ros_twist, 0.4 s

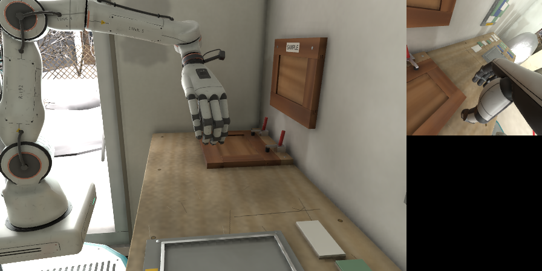R 562 -25 111, 0 4 -100, 20 -98 -4, 90, tips 21 11 177, 29 122 178, 5 122 178, -18 123 173, -39 126 155. Camera 383 -781 356, 19 93 -32, 98 -20 0

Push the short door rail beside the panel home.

twist: {linear: {x: -0.110, y: 0.008, z: 0.048}, angular: {x: -0.10, y: -0.03, z: 0.32}}
gripper: {position: 0.090}
thumb: {thumb_x: 0.000, thumb_y: 0.000, thumb_z: 0.000}
index: {index_x: 0.000, index_y: 0.000, index_z: 0.000}
middle: {middle_x: 0.000, middle_y: 0.000, middle_z: 0.000}
ring: {ring_x: 0.000, ring_y: 0.000, ring_z: 0.000}
little: {little_x: 0.000, little_y: 0.000, little_z: 0.000}
